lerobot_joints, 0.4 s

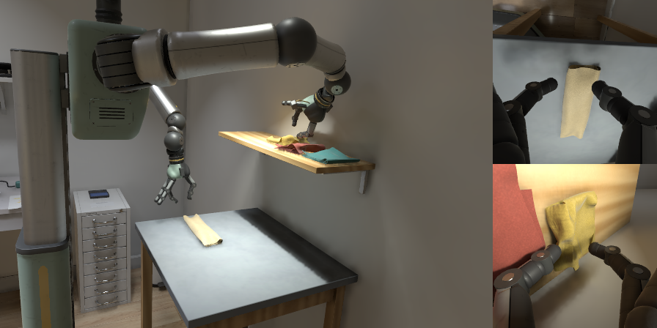R joints 103 28 -103 71 -47 45 60, 657 -15 423, -5 72 -69, -4 69 72, 32, tips 0 -26 145, 23 102 129, 0 24 146, -23 102 129. L joints 92 68 -138 128 -39 -29 -40, 344 302 93, 15 -8 -99, 99 8 15, 40, tips 0 30 145, 23 -100 132, 0 -28 147, -23 -100 131. Torso joints 871. Base. Camera -15 -1034 560, 42 88 -22, 91 -42 7
{"right_j1.pos": 103.1, "right_j2.pos": 27.7, "right_j3.pos": -103.4, "right_j4.pos": 70.8, "right_j5.pos": -47.2, "right_j6.pos": 45.1, "right_j7.pos": 59.7, "right_grip.pos": 26, "right_thumb_x.pos": 0.0, "right_thumb_y.pos": -25.9, "right_thumb_z.pos": 144.7, "right_index_x.pos": 23.0, "right_index_y.pos": 102.3, "right_index_z.pos": 129.2, "right_middle_x.pos": 0.0, "right_middle_y.pos": 24.0, "right_middle_z.pos": 146.2, "right_ring_x.pos": -23.0, "right_ring_y.pos": 102.0, "right_ring_z.pos": 129.4, "left_j1.pos": 92.4, "left_j2.pos": 67.7, "left_j3.pos": -138.5, "left_j4.pos": 127.9, "left_j5.pos": -39.4, "left_j6.pos": -29.2, "left_j7.pos": -40.2, "left_grip.pos": 32, "left_thumb_x.pos": 0.0, "left_thumb_y.pos": 29.7, "left_thumb_z.pos": 144.8, "left_index_x.pos": 23.0, "left_index_y.pos": -99.9, "left_index_z.pos": 131.6, "left_middle_x.pos": 0.0, "left_middle_y.pos": -28.3, "left_middle_z.pos": 146.5, "left_ring_x.pos": -23.0, "left_ring_y.pos": -100.5, "left_ring_z.pos": 131.1, "t1.pos": 870.7, "forward.pos": 0.0, "left.pos": 0.0, "turn_left.pos": 0.0}

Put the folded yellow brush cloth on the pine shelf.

{"right_j1.pos": 109.1, "right_j2.pos": 29.7, "right_j3.pos": -103.0, "right_j4.pos": 77.6, "right_j5.pos": -53.1, "right_j6.pos": 43.4, "right_j7.pos": 62.0, "right_grip.pos": 25, "right_thumb_x.pos": 0.0, "right_thumb_y.pos": -25.8, "right_thumb_z.pos": 144.8, "right_index_x.pos": 23.0, "right_index_y.pos": 102.6, "right_index_z.pos": 128.9, "right_middle_x.pos": 0.0, "right_middle_y.pos": 24.5, "right_middle_z.pos": 146.2, "right_ring_x.pos": -23.0, "right_ring_y.pos": 102.4, "right_ring_z.pos": 129.2, "left_j1.pos": 92.4, "left_j2.pos": 67.7, "left_j3.pos": -138.5, "left_j4.pos": 127.9, "left_j5.pos": -39.4, "left_j6.pos": -29.1, "left_j7.pos": -40.2, "left_grip.pos": 32, "left_thumb_x.pos": 0.0, "left_thumb_y.pos": 29.8, "left_thumb_z.pos": 144.7, "left_index_x.pos": 23.0, "left_index_y.pos": -103.2, "left_index_z.pos": 128.4, "left_middle_x.pos": 0.0, "left_middle_y.pos": -28.1, "left_middle_z.pos": 146.5, "left_ring_x.pos": -23.0, "left_ring_y.pos": -103.2, "left_ring_z.pos": 128.5, "t1.pos": 870.6, "forward.pos": 0.1, "left.pos": 0.0, "turn_left.pos": 0.0}
